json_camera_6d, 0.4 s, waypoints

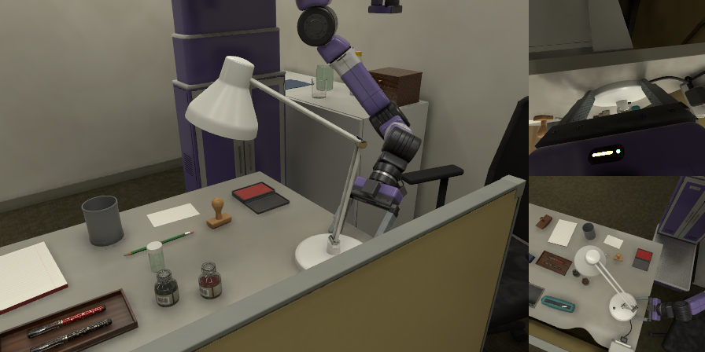R 208 144 961, -50 84 -20, 71 26 -65, 101. Camera 553, -3 -91 -41
{"arm": {"position": [0.208, 0.144, 0.961], "rotation": [0.500, 0.468, 0.729, 0.709, 0.262, -0.655], "gripper": 0.101}}

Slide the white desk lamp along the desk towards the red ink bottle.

{"arm": {"position": [0.160, 0.159, 0.938], "rotation": [0.551, 0.495, 0.671, 0.608, 0.313, -0.730], "gripper": 0.100}}
